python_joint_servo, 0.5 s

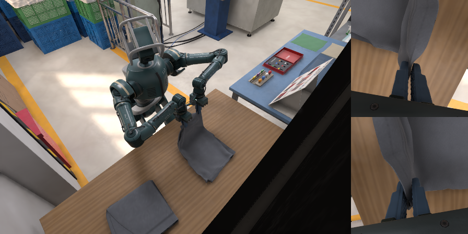R joints 87 28 -78 116 87 -96 -3, 388 -46 975, 11 9 -99, 99 -1 11, 10. L joints 102 39 -93 122 94 -82 -8, 383 92 976, 12 -10 -99, -99 1 -12, 6. Torso joints 358. Base. Camera 905 -603 1945, -47 44 -76, 72 69 -5
right.servo_j([1.521, 0.487, -1.354, 2.017, 1.510, -1.673, -0.055])
right.gripper.move(0.010)
left.servo_j([1.782, 0.672, -1.628, 2.122, 1.644, -1.438, -0.136])
left.gripper.move(0.006)
torso.move(0.358)
base.move(0.000, 0.000, 0.000)

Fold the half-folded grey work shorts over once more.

right.servo_j([1.579, 0.455, -1.335, 1.839, 1.468, -1.677, -0.208])
right.gripper.move(0.006)
left.servo_j([1.810, 0.636, -1.597, 1.947, 1.616, -1.461, -0.271])
left.gripper.move(0.005)
torso.move(0.354)
